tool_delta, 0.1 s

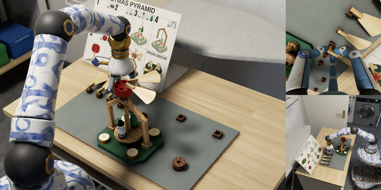R -144 892 1163, -7 99 -8, 64 11 76, 16, tips 0 -25 147, 11 5 145, -9 4 145. Base. Camera 959, -5 61 79, 100 8 0

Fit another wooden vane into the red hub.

R494491462500502516485t500499500i495499498m506499498 B500500500
